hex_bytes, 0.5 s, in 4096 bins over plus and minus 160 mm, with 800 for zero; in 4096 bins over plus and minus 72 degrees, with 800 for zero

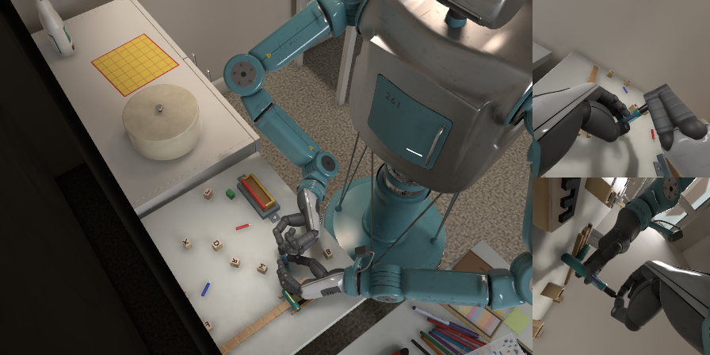R 8 906 414, -83 7 -56, 52 -27 -81, 0, tips 18 38 107, 19 53 109, 6 43 74. L 32 974 408, -64 23 73, 70 -20 68, 8, tips 13 -40 122, 25 -61 126, 7 -64 126. Base. Camera 1020, -1 84 55, 100 2 0

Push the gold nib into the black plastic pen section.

800800800800800800FFF8208B178382B75F7748018007CB800800800800800800FFF800800800800800800800800800800800800
